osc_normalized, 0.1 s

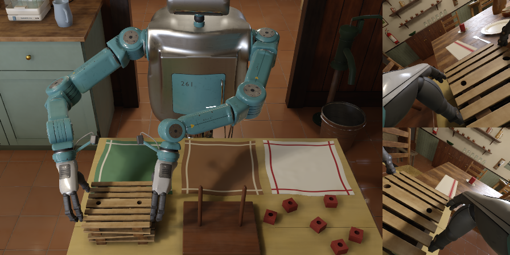R 636 -343 886, 0 24 -97, 100 -3 0, 94, tips 14 -8 124, 21 102 125, 4 101 125. L 632 -134 885, 2 -24 -97, -100 -9 0, 95, tips 14 8 124, 21 -102 125, 4 -101 125. Base. Camera 1398 -28 1779, -78 0 -62, 0 100 0

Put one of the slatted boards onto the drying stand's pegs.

[-0.002, 0.001, 0.062, 0.000, 0.000, 0.000, -0.98, 0.000, 0.000, 0.000, 0.000, 0.000, 0.000, 0.000, 0.000, 0.000, 0.000, 0.000, 0.061, 0.000, 0.000, 0.000, -0.96, 0.009, 0.001, 0.002, 0.000, 0.000, 0.000, 0.000, 0.000, 0.000, 0.000, 0.000, 0.000]
